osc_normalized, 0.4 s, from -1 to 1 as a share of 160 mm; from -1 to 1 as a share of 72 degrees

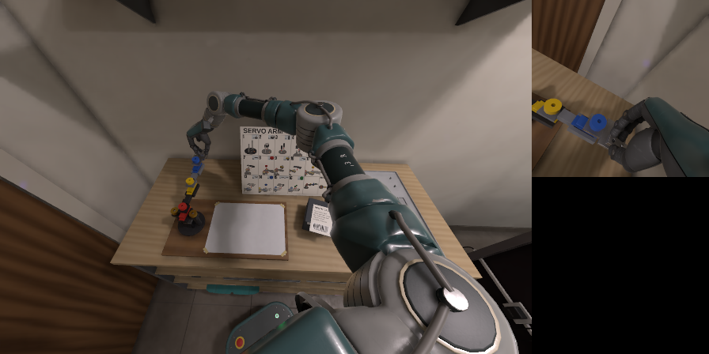R 705 -77 212, -4 6 -100, 62 79 2, 9, tips 16 33 124, 24 57 126, 7 58 125, -10 43 56, -22 42 51. Base. Head -29 50. Camera 123 -41 684, 56 -31 -77, -49 -87 0

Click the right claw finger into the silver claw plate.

[0.001, 0.004, -0.023, 0.000, 0.000, 0.000, 1.00, 0.000, 0.000, 0.000, 0.000, 0.000, 0.000, 0.000, 0.000, 0.000, 0.000, 0.000, 0.000, 0.000, 0.000, 0.000, 0.000, 0.000, 0.000, 0.000, 0.000]
